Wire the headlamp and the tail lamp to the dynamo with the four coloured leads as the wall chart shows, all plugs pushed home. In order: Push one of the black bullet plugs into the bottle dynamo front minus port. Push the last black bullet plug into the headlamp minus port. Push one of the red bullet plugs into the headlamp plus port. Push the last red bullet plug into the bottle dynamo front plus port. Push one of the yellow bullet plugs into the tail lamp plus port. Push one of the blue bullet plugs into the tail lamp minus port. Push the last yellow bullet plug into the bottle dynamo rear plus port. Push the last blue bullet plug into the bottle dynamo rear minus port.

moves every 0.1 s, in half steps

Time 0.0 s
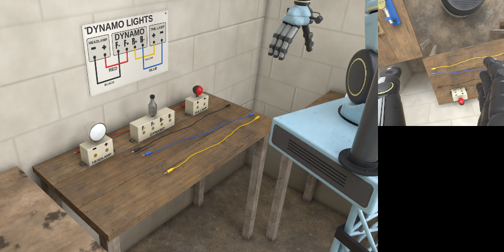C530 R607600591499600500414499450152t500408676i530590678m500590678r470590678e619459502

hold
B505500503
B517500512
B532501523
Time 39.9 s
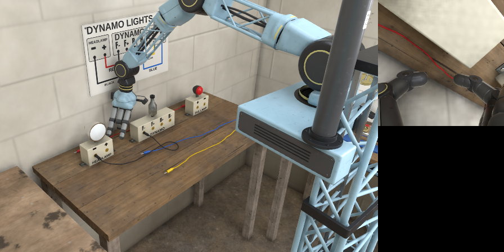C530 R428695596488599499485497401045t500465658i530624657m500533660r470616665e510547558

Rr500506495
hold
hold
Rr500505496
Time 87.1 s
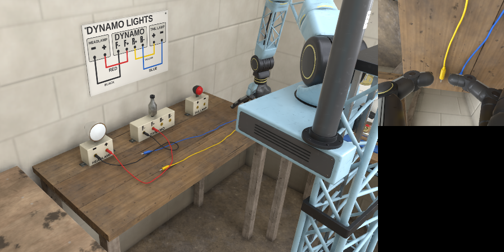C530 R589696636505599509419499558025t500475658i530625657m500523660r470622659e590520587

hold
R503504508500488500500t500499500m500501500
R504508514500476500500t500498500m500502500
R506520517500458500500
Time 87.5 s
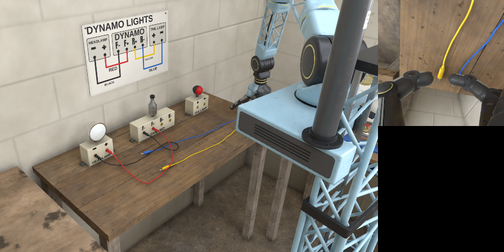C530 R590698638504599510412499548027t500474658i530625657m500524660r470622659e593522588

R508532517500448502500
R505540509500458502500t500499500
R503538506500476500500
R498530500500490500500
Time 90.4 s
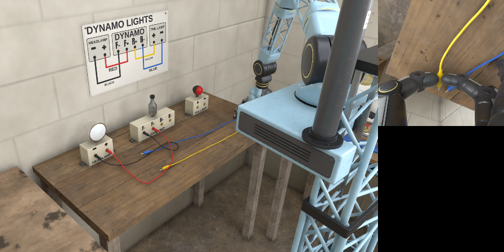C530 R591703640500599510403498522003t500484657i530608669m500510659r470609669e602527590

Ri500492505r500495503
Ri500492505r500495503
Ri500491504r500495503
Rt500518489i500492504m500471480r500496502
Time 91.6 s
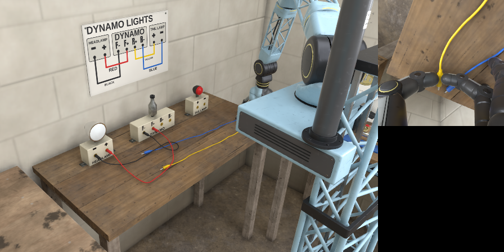C530 R591702640500599510403498522002t500484658i530598675m500510660r470596676e603527590

R502478502
R505450507
R513420520
R523402535
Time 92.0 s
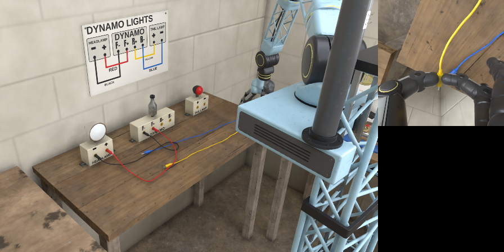C530 R593690643501599511403498522002t500484658i530595676m500510660r470595676e605520587

R535398550
R544404559
R547408562
R549410564
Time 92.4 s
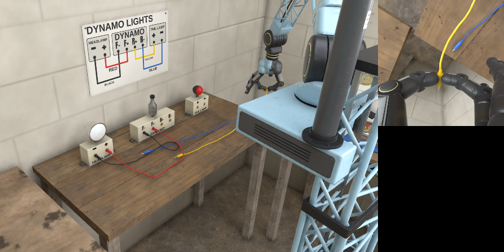C530 R602669656501599511402498522002t500484658i530595676m500510660r470595676e617510580

R551412566500498500500
R551414566
R551414564500496500500e546494484
R541416553500492500500
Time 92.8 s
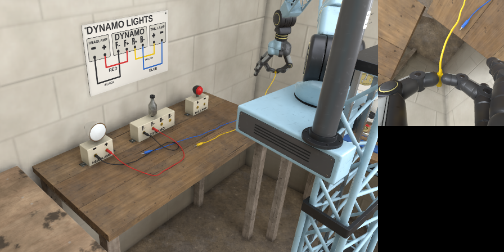C530 R613650669500599510402498519002t500484658i530595676m500510660r470595676e627507576

R497438508500480502500
R446468459498468502500
R416496427498464502500
R411510421498464502500
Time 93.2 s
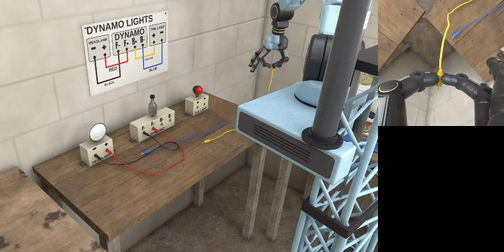C530 R602645660496599510400497496002t500484658i530595676m500510660r470595676e629500571

R413528421498464502500
R413538425498462502500
R414546427496462503500
R414548429496462503500
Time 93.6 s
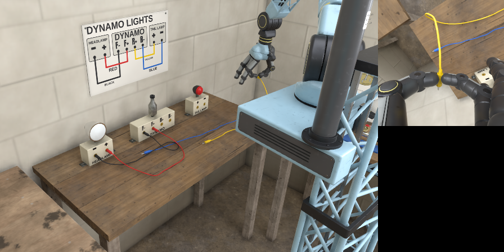C530 R583653644493600507405495469002t500484658i530595676m500510660r470595676e624498571

R414552433496462503500
R413556439496464503500
R409562454496466503500
R407568470498468502500
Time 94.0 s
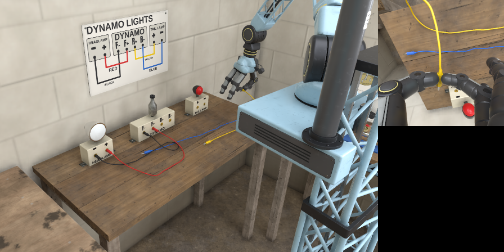C530 R564666632490599502417493445002t500484658i530595676m500510660r470595676e616503576

R409572480498470502500e455562544
R407574484498472502500e452568545
R410576490498474502500e445574544
R413580498498478500500e441578540
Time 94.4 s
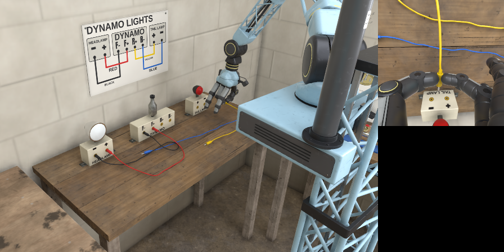C530 R544682629489599498430491429002t500484658i530595676m500510660r470595676e605518586

R425582510500484500500e444582536
R438578522
R460558521502496502500
R478536515
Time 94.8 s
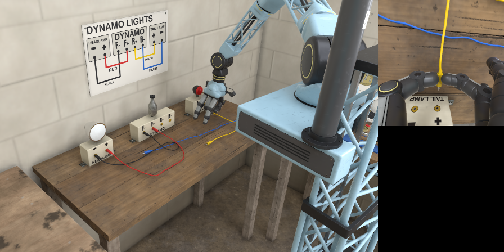C530 R532697633489599497435491424002t500484658i530595676m500510660r470595676e595535593

R493514509
hold
hold
hold
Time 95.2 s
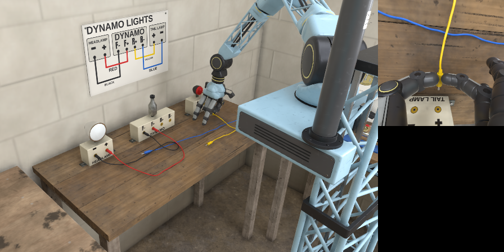C530 R532698634489599498435491424002t500484658i530595676m500510660r470595676e594537593

hold
R498500500
R491500505498500498500
R482498513
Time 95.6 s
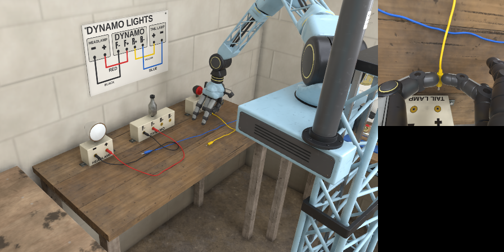C530 R530698635490599497435491425002t500484658i530595676m500510660r470595676e594537593

R471498524
R462498533
R460500534
R468500529
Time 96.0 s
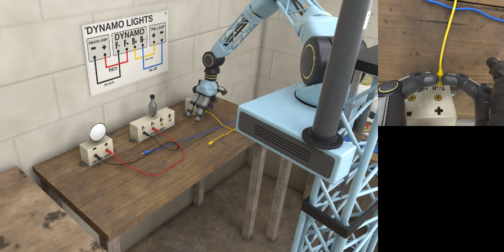C530 R523698641490599497435491425002t500484658i530595676m500510660r470595676e590542595

R479500521
R486498514
R489500510
R489498510
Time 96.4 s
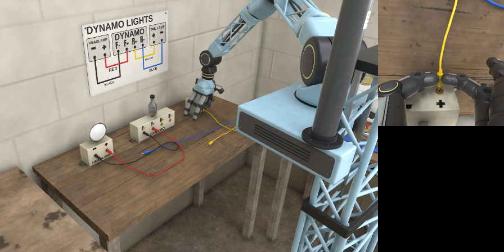C530 R520698644490599497435491425002t500484658i530595676m500510660r470595676e588545595

R485498510
R482498515502500500500
R474496520
R470496520
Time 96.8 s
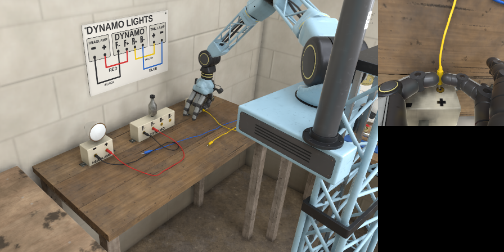C530 R520698645491600497435491425003t500484658i530595676m500510661r470595676e586546595

R470496520
R474496518
R476496515
hold
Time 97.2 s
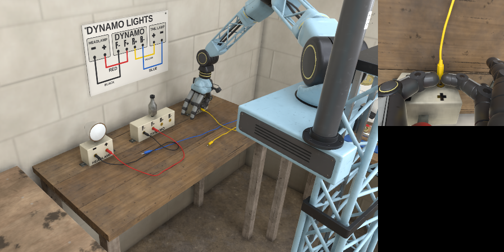C530 R517698647490599497435492425002t500484658i530595676m500510661r470595676e585547595

R489498506
R494498499
R496498499
R498498500
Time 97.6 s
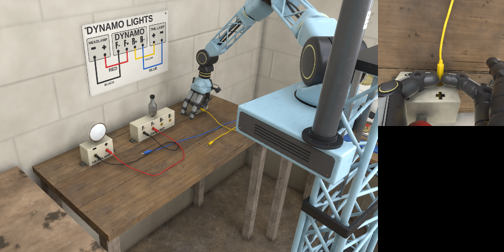C530 R517698647490599498435492425002t500484658i530595676m500510661r470595676e585547595

hold
hold
Rt500510494m500483490
R502500500t500499500m500499500
Rm500500501
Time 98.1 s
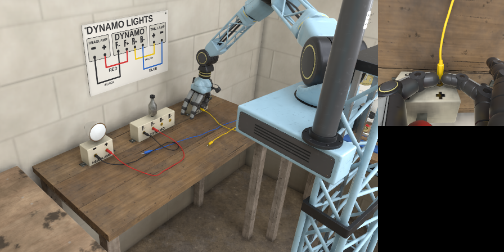C530 R517697647490599498435492424003t500484658i530595676m500510661r470595676e585547595

R502502498m500501500
R502504498500502502500t500499499
R504504497503502504500t500498500m500501499
R506506497505502505500t500495500i500512494m500506499r500512493
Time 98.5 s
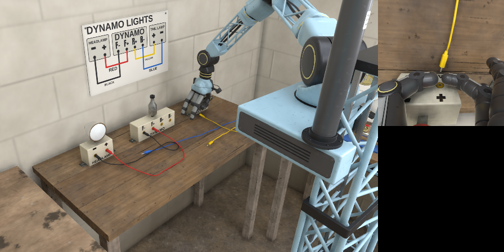C530 R517698647489599498434491425005t500483658i530595676m500511661r470595676e586546595

R505506495505502507500i500519489m500507499r500517491
R504506497505504507500t500498500i500523486r500520487
R504504497505502505500i500516489r500516489
Ri500511491r500512491
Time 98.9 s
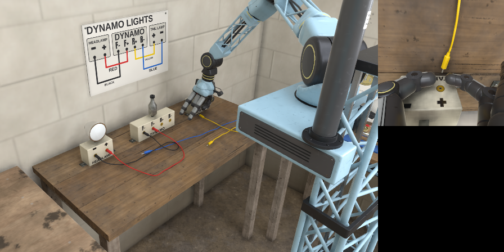C530 R518699646484599502433491426015t500479658i530616664m500517660r470613667e588545595

Ri500505495r500509493
R500502500i500503497r500505496
Ri500503497r500502498
Ri500503497r500502498
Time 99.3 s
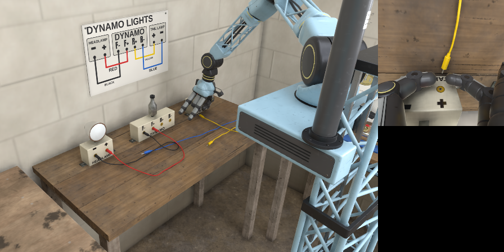C530 R518700646484599503434491426015t500479658i530618663m500518660r470623659e588545595

Ri500504497
Rt500504500i500508493m500496500
Rt500505500m500495500
Rm500495500
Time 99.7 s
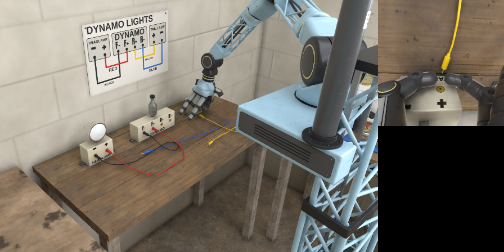C530 R518700646484599503434491426010t500482658i530620661m500515660r470622659e588545595

Rt500504500m500495500
Rt500504500m500495500
Rm500495500
Rt500504500m500495500
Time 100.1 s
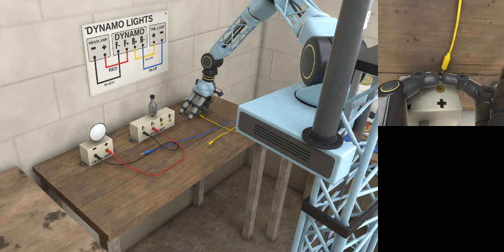C530 R518700646484599503434491426001t500486658i530620661m500510660r470622659e588545595

Rt500504500
R498500500t500504500i500504496
R496500503t500501499i500503497m500497498r500502498
R493500507t500501498i500500499m500495497r500499501
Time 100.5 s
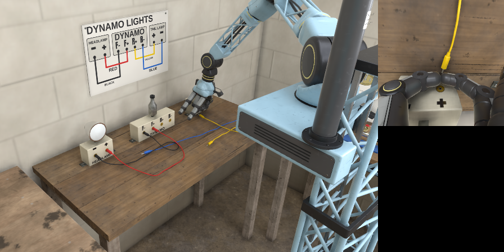C530 R518700646484599503434491426000t500488659i530620661m500508661r470622659e588545595

R491500507t500501498i500499501r500497502
R491498507i500499501m500496498r500497503
R493498507t500502499r500497502
R495500505i500499500r500495504
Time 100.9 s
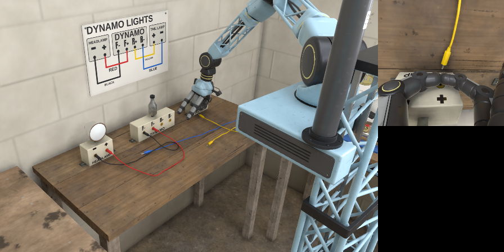C530 R516700648484599502434491426000t500488658i530618663m500507660r470619662e587547595

R497500504
R502500500r500495503
R509500493t500501499i500495503r500497502
R511500488500500500500m500497498r500498501
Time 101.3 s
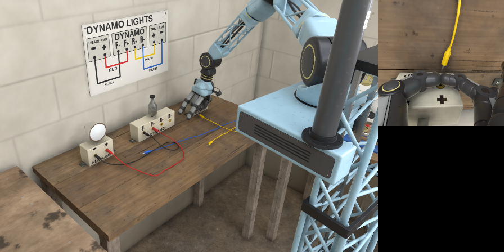C530 R517700647484599503433491426000t500488658i530615664m500507660r470613666e587546595

R509500493i500495504r500498501
hold
R500500500
hold
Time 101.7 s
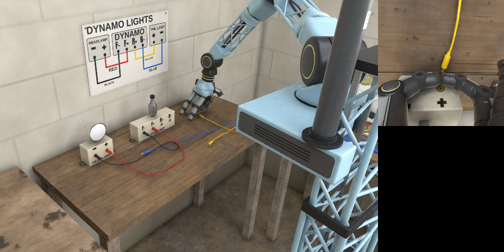C530 R518700646484599503433491426000t500487658i530611668m500507660r470611667e588545595

hold
Rt500501499
R498498500m500498498
hold
Rm500498499
hold
Rm500498499
hold
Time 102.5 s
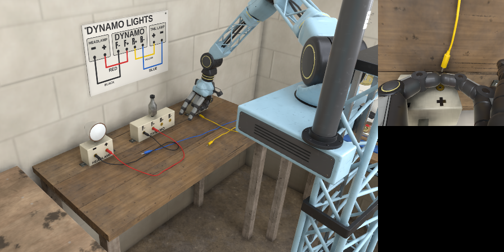C530 R517700646484599503433491426000t500487657i530610668m500507660r470610668e588545595

R502500498t500498500i500504497m500502500r500504498
Rt500494500i500510493m500508500r500510493
R502500498t500491500i500513489m500512500r500512491
R502500498i500510491r500510492
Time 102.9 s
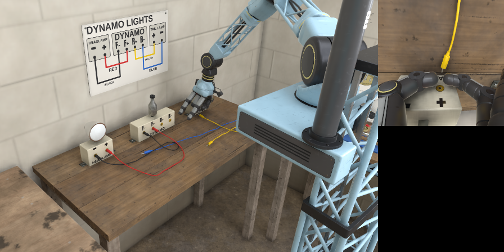C530 R518700646484599503433491426007t500483657i530620661m500514660r470619662e588545595

Rt500496501
Ri500503497m500502500
Ri500503497
Ri500503497m500499500
Rt500501500i500503497
Ri500503497
hold
Ri500505496
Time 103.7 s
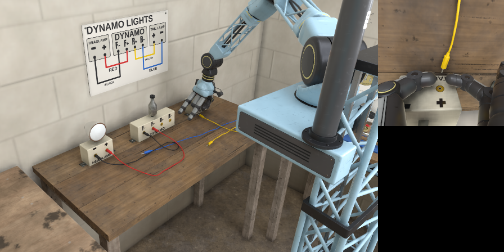C530 R518700646484599503433491426016t500479658i530616664m500518660r470625657e588545595

hold
hold
Rt500503500i500506494m500497500
Rt500505500m500495500
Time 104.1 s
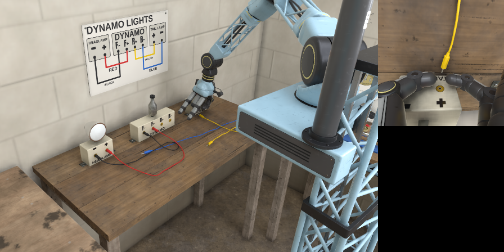C530 R518700646484599503433491426015t500480658i530621660m500518660r470625657e588545595

hold
Rt500504500i500504496m500495500
Rt500504500m500495500
Rm500495500
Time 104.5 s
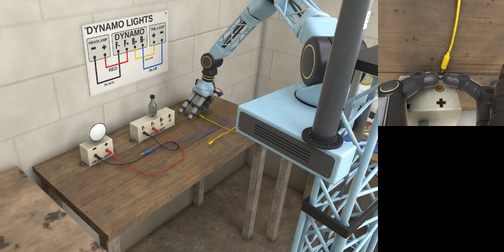C530 R518700646484599503433491426004t500485658i530620661m500512660r470625657e588545595

Rt500504500m500495500
Rt500504499m500496500
Rt500504499
R496500503t500504497i500504497m500493496r500499501
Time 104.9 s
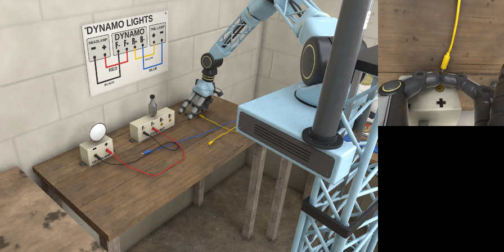C530 R518700646484599503433491426000t500488658i530620661m500508660r470625657e588545595

R493500507t500502499i500498502m500496498r500493506
R491500507i500497502r500492506
R493500507t500501499r500494505
R493498507r500495504
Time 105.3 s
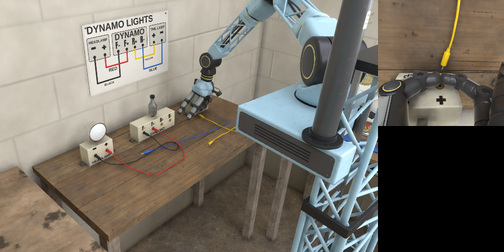C530 R516700647484599503433491426000t500488658i530615665m500508660r470617663e587546595

R495498507m500497499r500494504
Rt500501499i500504497r500496503
R502498500r500497502
R509498493m500498498r500498501
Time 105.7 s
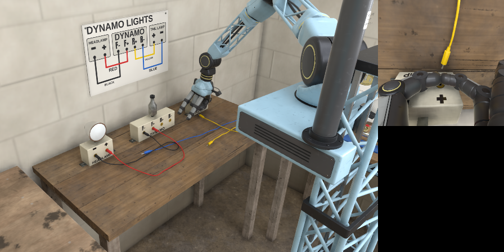C530 R516700648484599503433491426000t500488658i530613667m500508660r470613666e587546595

R511500490
R507500493t500501499
Rm500498499
hold
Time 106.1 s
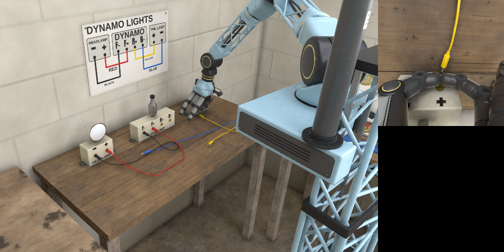C530 R517700646484599503433491426000t500488658i530614666m500508660r470610668e587545595

hold
R503498496500504500500t500500499i500504497m500499499r500501499
R505498489502508498500t500495500i500505496m500505500r500507496
R508496483501512496500t500490501i500509492m500512500r500511492
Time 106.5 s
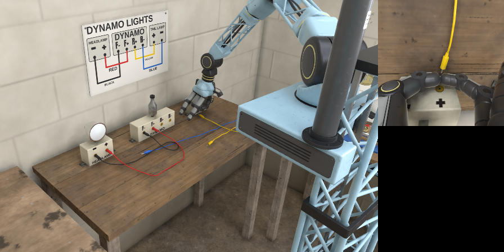C530 R518699645484599504431492428000t500487657i530617664m500509659r470613666e586543594

R509498479501516494500t500489502i500508493m500513501r500512491
R509502479503518494500t500492500i500505496r500506495
R510510481503520492500i500505496
R504518485501516494500t500499499i500504497m500501500r500504497
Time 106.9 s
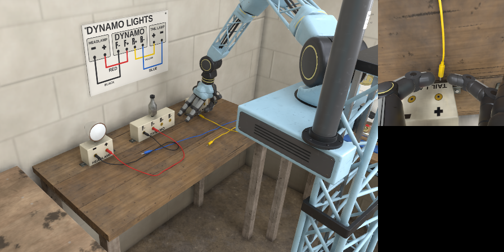C530 R520701641491599507421497439021t500477658i530623659m500521660r470623658e577538592

R501524494501512496500
R504526497
R500522498500502498500
R502516500
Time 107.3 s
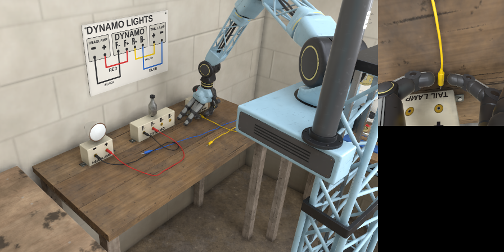C530 R521706640492599508418498443021t500477658i530625657m500521660r470624658e573540592

R500510500e504510503
hold
hold
R504504497t500502501m500499501
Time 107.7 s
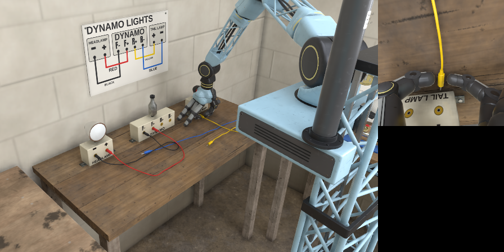C530 R521706640492599508418498442020t500477657i530625657m500520660r470624658e573541592

R506506497t500505501m500496501
R506506497
Rm500495500
Rt500503500m500495500
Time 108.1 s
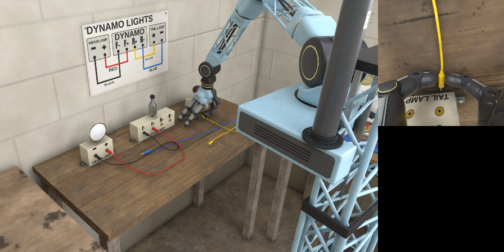C530 R521707640493599508418498442011t500482657i530625657m500516659r470624658e573541592

hold
R502504498t500503501m500496501
Rt500501499i500499501m500496498
Rt500507496i500494505m500486492r500498502
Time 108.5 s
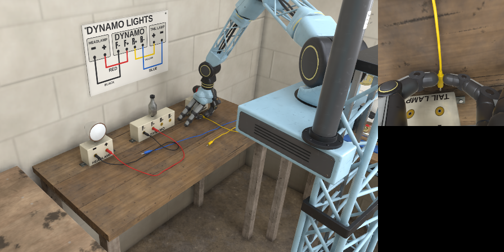C530 R521706640493599508418498442007t500483658i530625657m500513660r470624658e573541592

Rt500514491i500493506m500476484r500494505
Rt500516490i500493506m500474482r500490508
Rt500517490i500492506m500474482r500491507
R504490499r500492506
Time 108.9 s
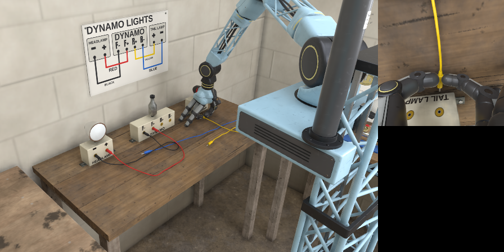C530 R521707640492599507418497442003t500485656i530621660m500511659r470615665e574542592

R508478497500498500500i500492506r500492505
R517466492498488500500i500492506r500492505
R528462484494478503500i500492505m500473481r500492505
R540470481492474503500i500492505r500492505
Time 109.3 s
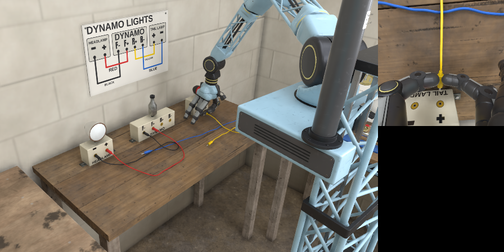C530 R526699637490599504425495434003t500485656i530610667m500511659r470605671e582537592

R541484476492476503500i500492505r500493504
R530494480494484503500i500492505
R516498486496490503500i500492505
R507500493i500491504r500498501
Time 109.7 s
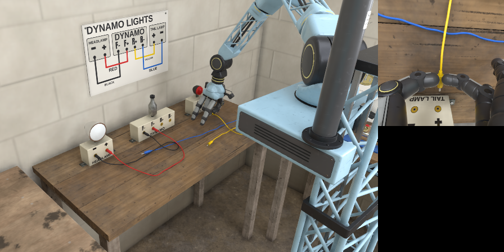C530 R531698634488599500433492426003t500485656i530602672m500511659r470600674e593535593

Ri500492504r500498501
R500500500498500500500
hold
hold
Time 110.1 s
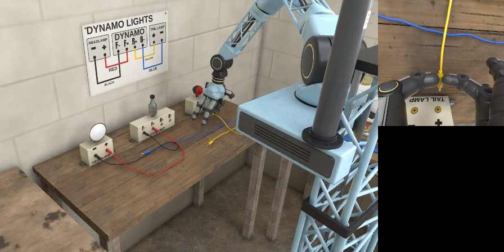C530 R532698633488599499433491426003t500485656i530595676m500511659r470598675e594536593

R495500507
R486500516500500498500
R473500528
R464500533
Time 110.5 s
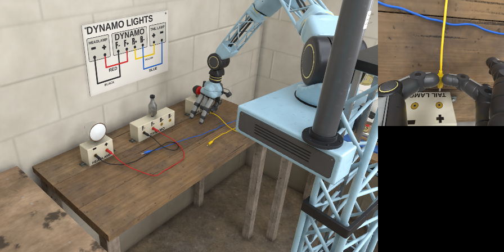C530 R529698637489599498433491426003t500485656i530595676m500511659r470598675e592538594

R462500533
R468500529
R477500521
R486498514
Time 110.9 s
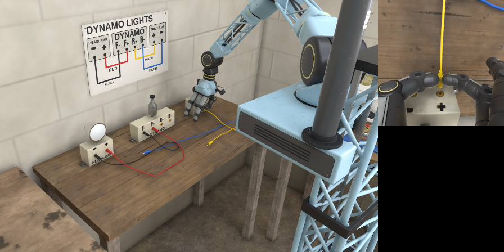C530 R521698643489599498433491426003t500485656i530595676m500511659r470598675e589543595

R489500510
R491500507
R489500510
R487498512
